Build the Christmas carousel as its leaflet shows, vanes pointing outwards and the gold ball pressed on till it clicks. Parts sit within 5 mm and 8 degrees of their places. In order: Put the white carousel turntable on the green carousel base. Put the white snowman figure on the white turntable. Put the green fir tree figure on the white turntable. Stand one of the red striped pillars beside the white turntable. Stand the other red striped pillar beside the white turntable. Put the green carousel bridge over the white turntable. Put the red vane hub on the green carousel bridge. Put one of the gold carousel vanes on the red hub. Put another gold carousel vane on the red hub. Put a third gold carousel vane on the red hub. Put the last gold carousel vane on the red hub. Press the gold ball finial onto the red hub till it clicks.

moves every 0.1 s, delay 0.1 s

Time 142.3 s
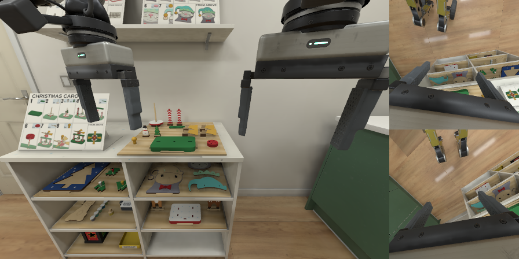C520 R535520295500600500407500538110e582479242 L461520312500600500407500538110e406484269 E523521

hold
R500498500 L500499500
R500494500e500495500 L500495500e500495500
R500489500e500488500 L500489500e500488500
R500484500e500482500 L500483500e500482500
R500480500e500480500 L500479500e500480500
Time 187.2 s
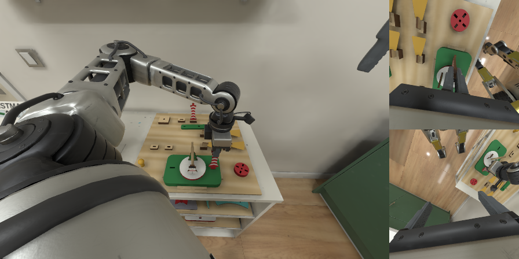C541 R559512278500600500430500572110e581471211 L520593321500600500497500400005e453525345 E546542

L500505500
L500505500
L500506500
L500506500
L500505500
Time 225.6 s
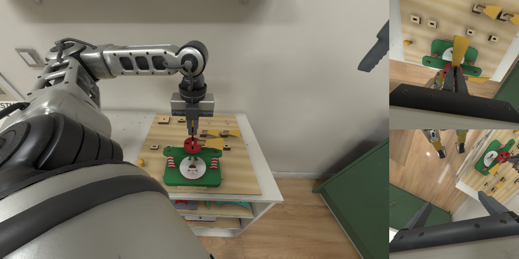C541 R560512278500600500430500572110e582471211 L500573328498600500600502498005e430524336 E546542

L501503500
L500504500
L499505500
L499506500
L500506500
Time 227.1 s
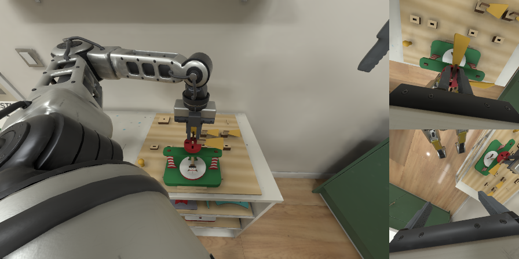C541 R560512278500600500430500572110e582471211 L500578328495600501600505498018e432523338 E546542

L500496500
L500488500
L501483500
L501483500
L505489508500505500500
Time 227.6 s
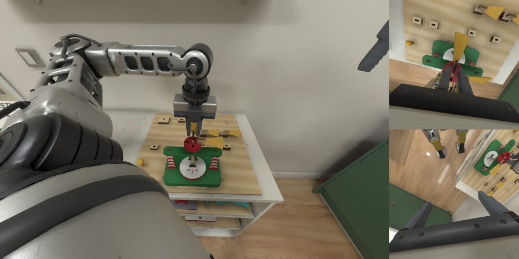C541 R560512278500600500430500572110e582471211 L500573328495600501600505498018e432522337 E546542

L513497521500514500500
L519505533499523499500
L523510541499530498500
L522516544500534498506
L518521543500536498500e517501506
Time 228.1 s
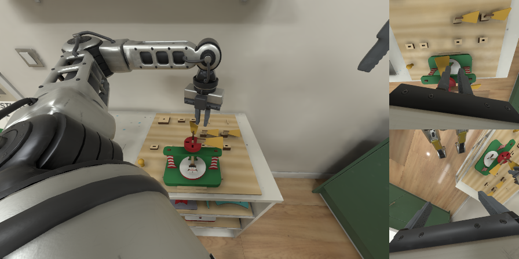C541 R560512278500600500430500572110e582471211 L509574343497600502592503462018e437521340 E546542

L513527541500537498500
L509532538500537498500
L505536534500536498500
L502537531500536498500
L500536528500535498500
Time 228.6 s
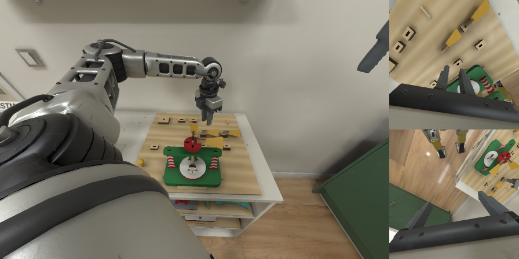C541 R560512278500600500430500572110e582471211 L514590363501600501549500413024e445525343 E546542

L499535524501533498500
L498532520501528499500
L498527515501521499500
L499518509500514499500
L499509503
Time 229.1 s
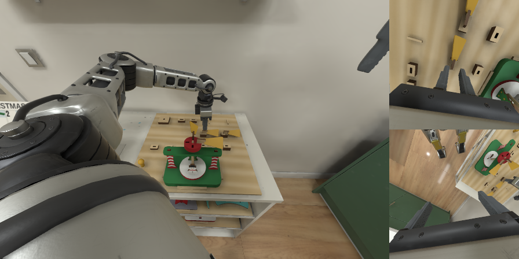C541 R560512278500600500430500572110e582471211 L514607373503600500501500400024e449531344 E546542

hold
L500500500
hold
L501506500
L501519500e505502501
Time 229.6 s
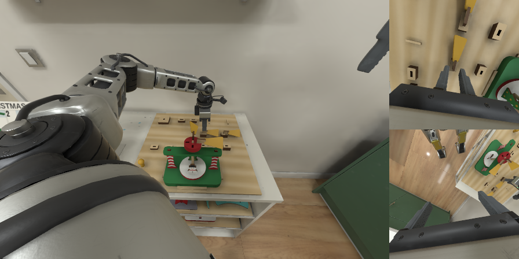C541 R560512278500600500430500572110e582471211 L514608374504600500498500400024e449532344 E546542

L501522500501499500500
L500513500
L500505500500500500476
hold
hold
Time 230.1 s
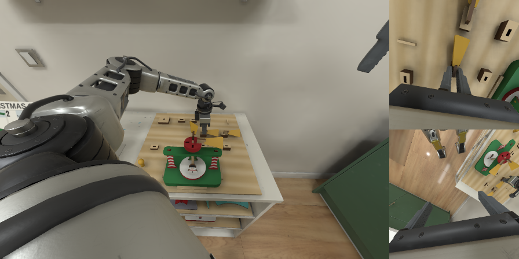C541 R560512278500600500430500572110e582471211 L514615374503600500498500400005e452533345 E546542

hold
L500493500
L500480500
L499468495500504500500
L498459487500512501500
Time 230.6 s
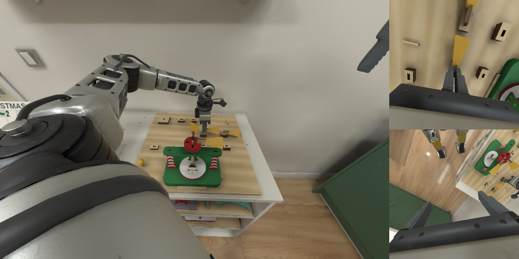C541 R560512278500600500430500572110e582471211 L514609374504600500498500400005e451532344 E546542

L496455479499520501500
L495453473499525501500
L494454469499529501500
L493455466498532502500
L492458463498534502500
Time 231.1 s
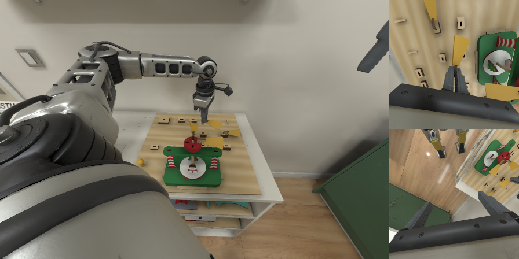C541 R560512278500600500430500572110e582471211 L512585361502600499457500410005e442526342 E546542

L490461460498536501500e488489494
L488466456497536501500
L487472451496536501500
L486481449496535501500
L485489448496533501500
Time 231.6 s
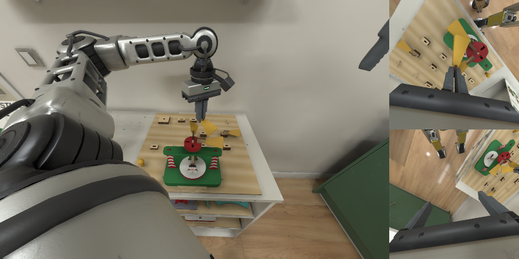C541 R560511278500600500430500572110e581471211 L506567338499600495411497455005e435521339 E546542

L486498452496529501500
L489508458496525501500
L493515469497519500500
L498518483498511500500
L500515493499505500500
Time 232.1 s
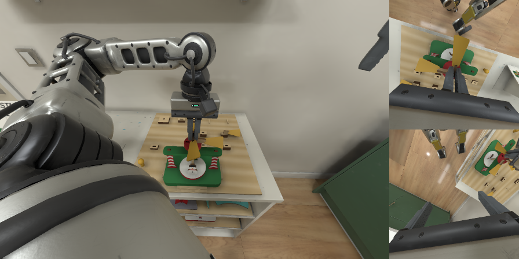C541 R560511278500600500430500572110e581471211 L500569317495599491400495499005e433522338 E546542

L500508498
hold
L500500500
hold
L501500501499500500500
L500501502498500499500
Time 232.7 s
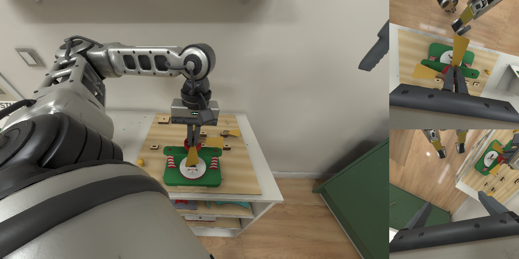C541 R560511278500600500430500572110e581471211 L500572316495599491400495501005e434523338 E546542

L500501503497500499500
L500501503496500499500
L500501503496500500500
L500501503497500500500
L500502502498500499500
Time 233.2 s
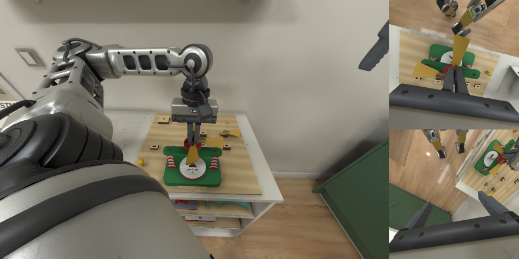C541 R560511278500600500430500572110e581471211 L500573317496599485400496502005e432524338 E546542

L500503501
L500505500
L500505500
L500505500
L500506500
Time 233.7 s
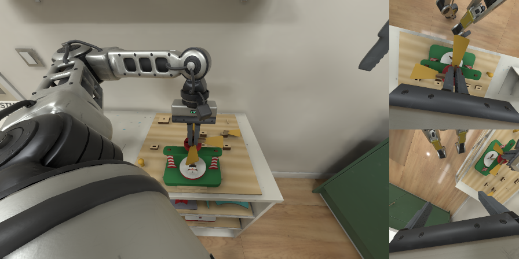C541 R560511278500600500430500572110e581471211 L500575317497599483400497502005e431525337 E546542

L500506500
L500505500
L500504500
hold
hold
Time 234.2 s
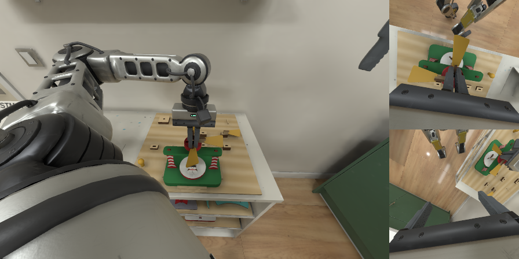C541 R560511278500600500430500572110e581471211 L500577317497599484400497502005e431526337 E546542

hold
L500500500500500500513
hold
hold
hold
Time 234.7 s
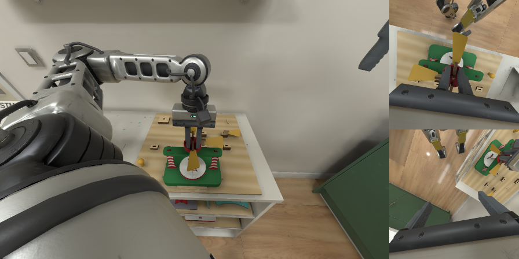C541 R560511278500600500430500572110e581471211 L500577317497599484400497502018e431526337 E546542

L500496501
L500489502e501492499
L501484503e501492500
L501483503
L508490511500495501500
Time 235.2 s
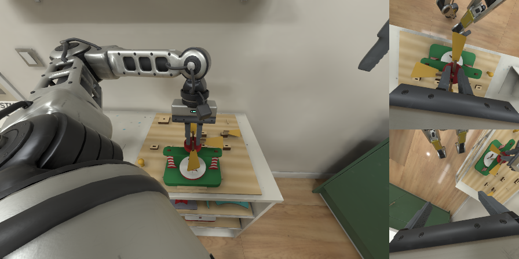C541 R560512278500600500430500572110e581471211 L500574318497599484400497502018e431524337 E546542

L522499526502486502500
L532510538503477502506
L534518541504471503500
L532524542504468503500e529497509
L531527541505465502500
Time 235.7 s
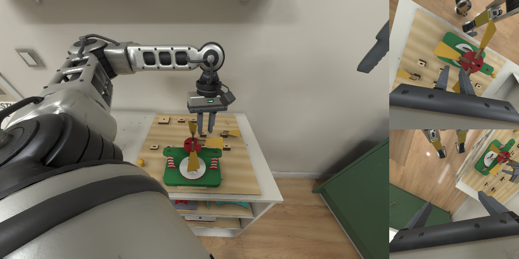C541 R560512278500600500430500572110e582471211 L512575332498599486404494472024e441523341 E546542

L530529541505464501500
L529531541505464501500
L528532541505464501500
L528533540504463500500
L527533538504464499500
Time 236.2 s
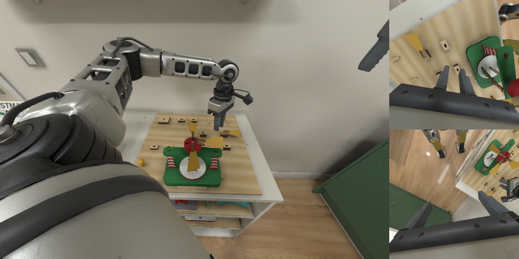C541 R560511278500600500430500572110e581471211 L528590354500600493441495419024e457524345 E546542

L526532537504467499500
L522528532503472499500e532510499
L517524525502478499500e527510499
L511516516502486499500
L505508507
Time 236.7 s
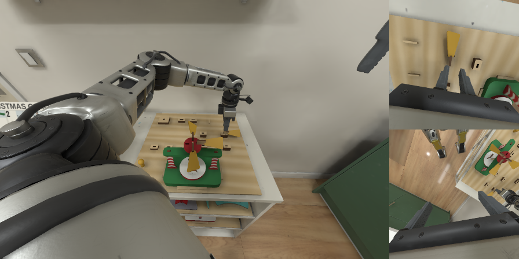C541 R560512278500600500430500572110e582471211 L540606372503600499492499400024e474531345 E546542

hold
hold
hold
L500508500500499500500
L500514500500499501500
